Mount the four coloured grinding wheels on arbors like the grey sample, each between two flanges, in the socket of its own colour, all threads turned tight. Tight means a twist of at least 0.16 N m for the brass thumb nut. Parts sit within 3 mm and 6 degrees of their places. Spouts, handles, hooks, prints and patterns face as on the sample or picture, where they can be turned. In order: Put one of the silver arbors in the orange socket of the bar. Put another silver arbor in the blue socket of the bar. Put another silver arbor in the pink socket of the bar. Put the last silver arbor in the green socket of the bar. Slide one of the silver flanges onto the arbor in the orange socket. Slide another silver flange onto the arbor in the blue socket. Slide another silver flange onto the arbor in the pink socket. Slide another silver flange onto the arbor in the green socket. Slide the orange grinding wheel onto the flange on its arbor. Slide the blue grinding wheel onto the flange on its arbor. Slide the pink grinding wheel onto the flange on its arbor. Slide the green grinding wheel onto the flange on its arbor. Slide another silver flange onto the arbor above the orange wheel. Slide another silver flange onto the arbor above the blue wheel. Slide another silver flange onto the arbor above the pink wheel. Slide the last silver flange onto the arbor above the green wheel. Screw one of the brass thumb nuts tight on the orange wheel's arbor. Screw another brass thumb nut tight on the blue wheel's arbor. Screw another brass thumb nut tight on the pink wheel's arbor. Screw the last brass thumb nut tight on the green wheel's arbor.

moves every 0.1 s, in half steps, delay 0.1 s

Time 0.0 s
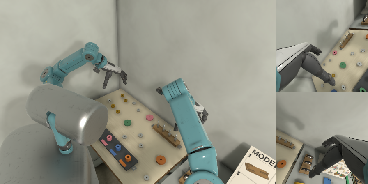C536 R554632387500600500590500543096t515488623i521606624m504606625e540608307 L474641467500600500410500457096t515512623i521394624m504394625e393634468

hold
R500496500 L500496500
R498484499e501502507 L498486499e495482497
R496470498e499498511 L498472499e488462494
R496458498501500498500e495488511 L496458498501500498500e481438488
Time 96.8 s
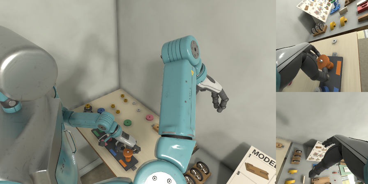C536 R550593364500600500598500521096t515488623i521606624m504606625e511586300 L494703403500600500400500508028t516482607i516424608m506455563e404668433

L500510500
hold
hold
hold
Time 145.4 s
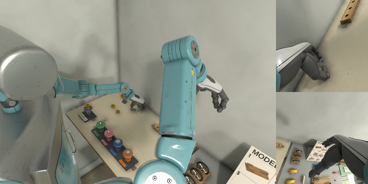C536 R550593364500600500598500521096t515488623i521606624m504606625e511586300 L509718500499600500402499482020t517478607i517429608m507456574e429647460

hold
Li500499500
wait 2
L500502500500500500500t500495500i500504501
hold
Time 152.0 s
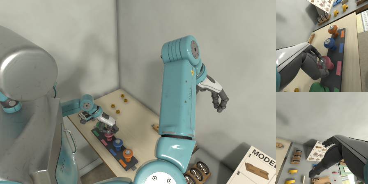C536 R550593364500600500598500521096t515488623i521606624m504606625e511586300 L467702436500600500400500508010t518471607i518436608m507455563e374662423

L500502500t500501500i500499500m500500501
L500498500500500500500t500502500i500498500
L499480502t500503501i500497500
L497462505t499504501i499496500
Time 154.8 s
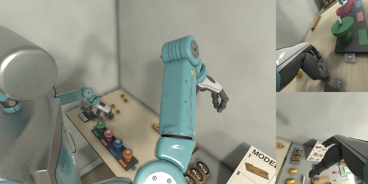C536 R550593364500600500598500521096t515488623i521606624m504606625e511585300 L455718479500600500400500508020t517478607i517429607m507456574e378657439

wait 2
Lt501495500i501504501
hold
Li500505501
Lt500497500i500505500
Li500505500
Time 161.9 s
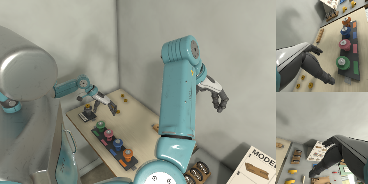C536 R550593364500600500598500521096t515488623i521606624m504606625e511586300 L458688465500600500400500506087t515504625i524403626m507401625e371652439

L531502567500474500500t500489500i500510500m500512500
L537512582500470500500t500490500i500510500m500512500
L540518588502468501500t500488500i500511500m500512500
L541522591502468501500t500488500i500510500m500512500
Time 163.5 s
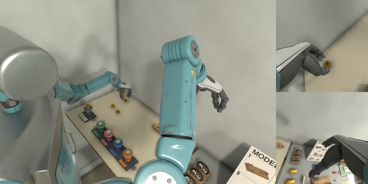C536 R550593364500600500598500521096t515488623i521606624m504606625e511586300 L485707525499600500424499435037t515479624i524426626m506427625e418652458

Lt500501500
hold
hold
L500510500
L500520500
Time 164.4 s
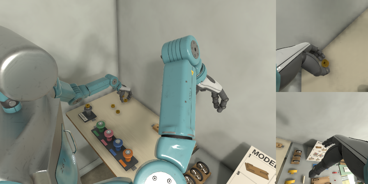C536 R550593364500600500598500521096t515488623i521606624m504606625e511586300 L485712525499600500424499435038t515480624i524426626m506427625e420653457

hold
L500504500
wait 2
Lt500498500i500503500m500502500
Lt500495500i500505500m500505500
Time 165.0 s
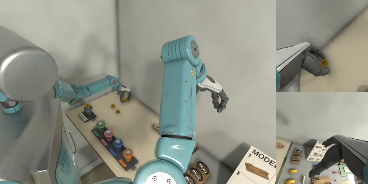C536 R550593364500600500598500521096t515488623i521606624m504606625e511586300 L485713525499600500424500435037t515479624i524427626m506427625e420653457

Li500506500m500505500
Lt500495500i500506500m500505500
Lt500496500i500506500m500505500
Lt500496500i500506500m500505500
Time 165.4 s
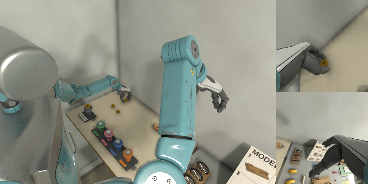C536 R550593364500600500598500521096t515488623i521606624m504606625e511586300 L486713525499600500424500435025t515473624i524433626m506434625e420653457

Lt500496500i500507500m500505500
Lt500501500i500507500m500500499
Lt500497499i500503499m500502499
L499500497t500491498i499503499m500504499
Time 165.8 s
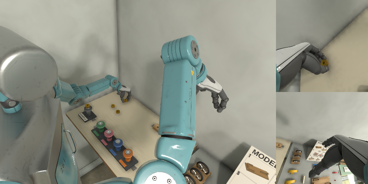C536 R550593364500600500598500521096t515488623i521606624m504606625e511586300 L486713525499600501424500435022t515474625i524438626m506436625e420653457

L499486488t501485496i499505497m500506498
L501468476500502500500t501487497i499505498
L507458447501504498500t501490497m499505498
L508458419500506500500t501491498
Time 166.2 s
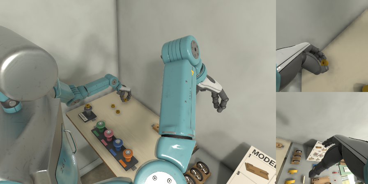C536 R550593364500600500598500521096t515488623i521606624m504606625e511586300 L486708519499600501423500436020t515472624i524437625m507436625e415655455

L506464400498506499500t501489497e457532460
L506468395498506499500t501488497i499506499m500506498
L508472392500506500500t502487496i499506498
L509474390499508502500m500507497
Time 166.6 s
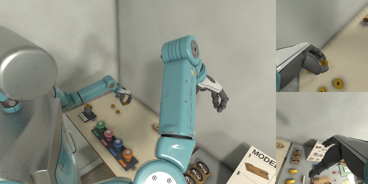C536 R550593364500600500598500521096t515488623i521606624m504606625e511585300 L487701498500600501420500439019t515471624i524437626m506436625e406661446

L510478388497508501500
L510480388498508499500t501487497
L510482388500506500500
L508482387500506500500
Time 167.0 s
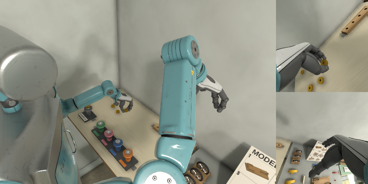C536 R550593364500600500598500521096t515488623i521606624m504606625e511585300 L489697474500600501418500443019t516472624i524437625m506437625e402666438

L508484387497508501500
L509486390497508501500
L509486390500508500500
L508486387500508500500
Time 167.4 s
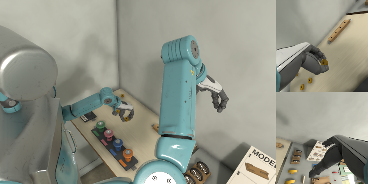C536 R550593364500600500598500521096t515488623i521606624m504606625e511585300 L490693451500600501415500448019t516472624i524437625m506437625e402670429

L508488387499508502500
L510490388499506502500
L510490388498506499500
L508492387498508499500e515508474
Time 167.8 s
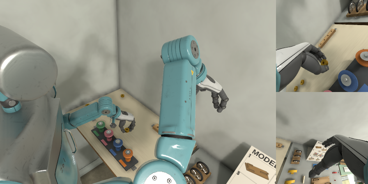C536 R550593364500600500598500521096t515488623i521606624m504606625e511585300 L492691427500600501412500452019t516472624i524437625m506437625e405673419

L506496391500508500500e520504488
L506498400500506500500e525504495
L506504418497506501500e522502493
L505510442e516500499
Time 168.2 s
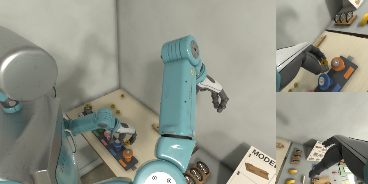C536 R550593364500600500598500521096t515488623i521606624m504606625e511586300 L493691407500600501410500456019t516472624i524437625m506437625e409674417

L502508470e508500502
L500504491500500500500
Lt500491498i499504499m500505498
hold
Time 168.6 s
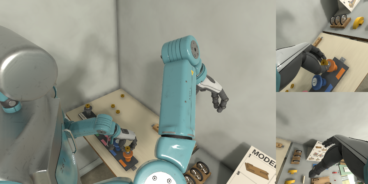C536 R550593364500600500598500521096t515488623i521606624m504606625e511586300 L494692403499600500410500457020t516472624i524437625m506437625e410674417

hold
hold
L503502499
L503504499
L501506498
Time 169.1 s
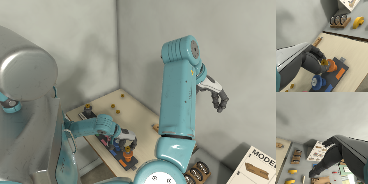C536 R550593364500600500598500521096t515488623i521606624m504606625e511586300 L494692403499600500410499457020t515472624i524437625m506437625e410674417

L500508500
L500510500
hold
L500504500
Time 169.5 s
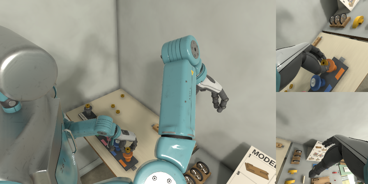C536 R550593364500600500598500521096t515488623i521606624m504606625e511586300 L494694403499600500410500457020t515472624i524437625m506437625e409674417

hold
hold
L500502500500540500500
L500502500500578500500
L499502502500596500500
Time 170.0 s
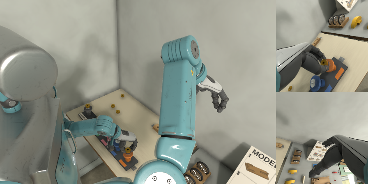C536 R550593364500600500598500521096t515488623i521606624m504606625e511586300 L494694403499600501404500474020t516472624i524437625m506437625e408672426

L499502502500592500500t500488497m500505498
L499500502498558499500t500487496i499505499m500506498
L500500500498524499500t500486496
Lt500489497m500506498
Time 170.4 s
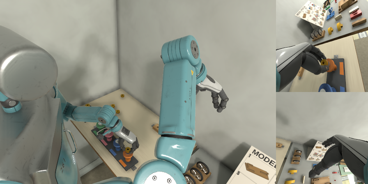C536 R550593364500600500598500521096t515488623i521606624m504606625e511586300 L494694403500600501403500524019t516471624i524437625m506437625e409665441

Lt499491498i499504499m500505498
hold
Lt500495499i500502499m500503499
L503502499t500499500i501500500m500500501
L505502498t500501500i500499500m500499500
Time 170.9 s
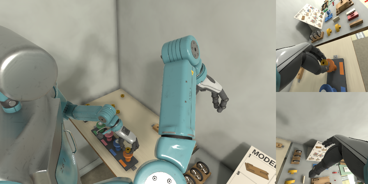C536 R550593364500600500598500521096t515488623i521606624m504606625e511586300 L494694403500600501403500525021t516473625i524437625m507436625e409665441

L508502497t500501500i500498500m500498500
L513502497t500501499i500497500m500497499
L513500497t500501499i500496500m500497500
L514500503500492500500t500505499i500490500m500492500
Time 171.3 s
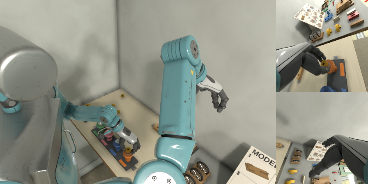C536 R550593364500600500598500521096t515488623i521606624m504606625e511586300 L496694402500600501403500525030t516478624i524434625m507434625e411666440

L515500514500480500500t500505500m500492501
L517500520500470500500t499503500i500494500
L519500521500466500500
L520500517500466500500t498497500
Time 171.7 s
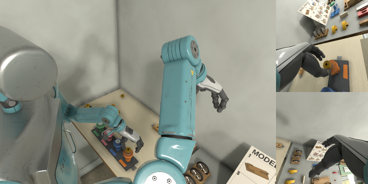C536 R550593364500600500598500521096t515488623i521606624m504606625e511586300 L499694405499600500400499507045t515486624i524426625m507426626e412668436

L521500511500466500500
L520500506500466500500t500495500
L522500500501466498500t501493499
L520500492501466498500t503492499
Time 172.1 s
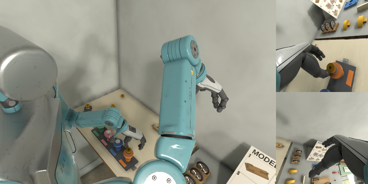C536 R550593364500600500598500521096t515488623i521606624m504606625e511586300 L503694407499600500402499483046t510486624i524425625m507426626e415671428

L513500484500466500500t506492500
L500500478500468500500t508494500
L490500475500472500500t510497501
L481502477500480500500t510502501
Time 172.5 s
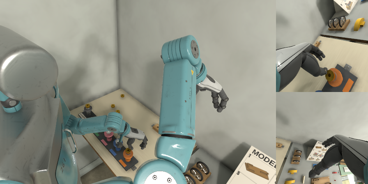C536 R550593364500600500598500521096t515488623i521606624m504606625e511586300 L504694405500600500408500461031t512472623i524425625m507426626e418673419

L476504481500490500500t508507502
L474504489t505510502
L473504500t501512501
L474504507t497511501
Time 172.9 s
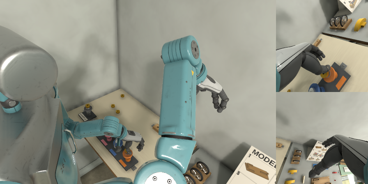C536 R550593364500600500598500521096t515488623i521606624m504606625e511586300 L500694403500600500410500457037t522478624i524425625m507426626e414674417

L479500514t495509500
L486500518t495505500
L495500522t495501500
L504500522t497496500e503496520
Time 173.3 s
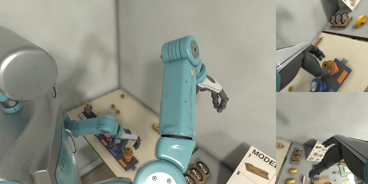C536 R550593364500600500598500521096t515488623i521606624m504606625e511586300 L497694406500600500410500457046t517487625i524425625m507426626e411673419

L511500519t498494500e510496516
L517500515t499494500e515498510
L524500510t500494500e521498504
L528500503t501492500
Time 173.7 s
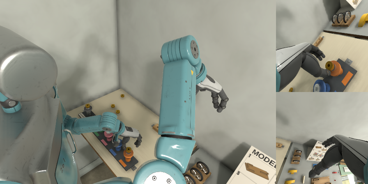C536 R550593364500600500598500521096t515488623i521606624m504606625e511586300 L499695409499600500410500457046t513486625i524425625m507426626e413673422

L530500495t503491499
L524500483t505491499
L516500472t507492499
L504500466t508495500
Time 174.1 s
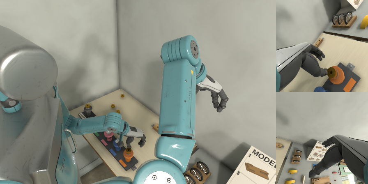C536 R550593364500600500598500521096t515488623i521606624m504606625e511586300 L504694408500600501410500457034t511475623i524425625m507426626e418673420

L490502468t508501501
L480502474t506505501
L476504481t504509502
L473504491t501511502
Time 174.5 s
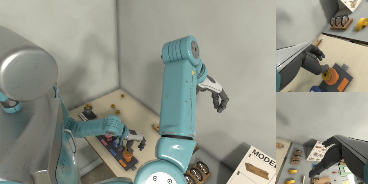C536 R550593364500600500598500521096t515488623i521606624m504606625e511586300 L502694403500600500410500457030t520471623i524425625m507426626e416674417

L473504500t498513502
L475502510t495512501
L482502518t494509500
L489502521t493506500
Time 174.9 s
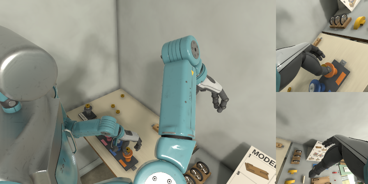C536 R550593364500600500598500521096t515488623i521606624m504606625e511586300 L497695404500600500410500457044t520484625i524425625m507426626e412673419

L499500524t493502500
L507500522t498497500
L514500516t500495500
L519500512t501495500
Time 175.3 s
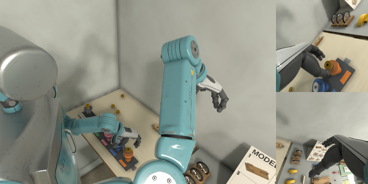C536 R550593364500600500598500521096t515488623i521606624m504606625e511586300 L498695409500600500410500457045t514486625i524425625m507426626e412673421

L525500508t501494500
L529500501t502492499
L528500490t504491499
L523498478t506491499
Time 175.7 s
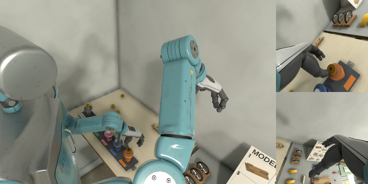C536 R550593364500600500598500521096t515488623i521606624m504606625e511586300 L502695410499600501410500457042t510483624i524425625m507426626e416673421

L512498468t508493500
L498500465t509497500
L484504469t508502501
L478504477t506506501
